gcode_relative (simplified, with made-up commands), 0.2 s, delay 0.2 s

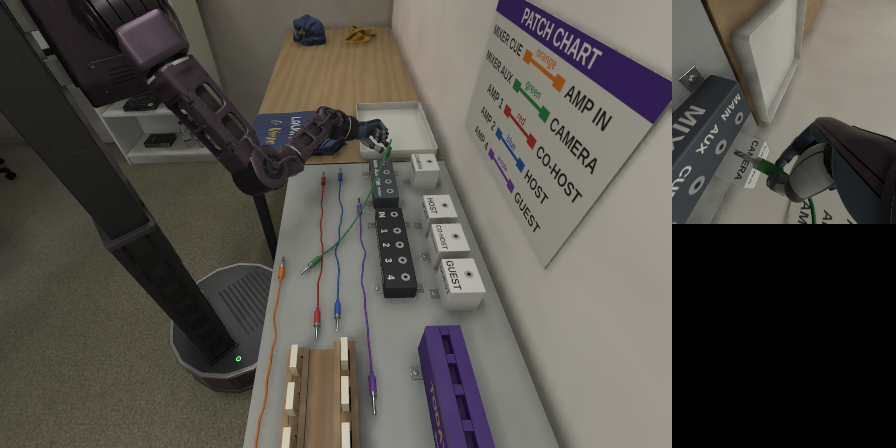R 546 -295 127, 35 -77 -53, 91 41 1, 4, tips 14 26 104, 13 48 105, 5 38 52, -9 36 47, -18 35 43. Base. Camera -52 -793 630, 43 54 -72, 75 -66 -4

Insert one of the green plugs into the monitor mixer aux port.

G91 G1 X0.7 Y1.2 Z-5.2 A-1.2 B0.0 C0.0 S0.0
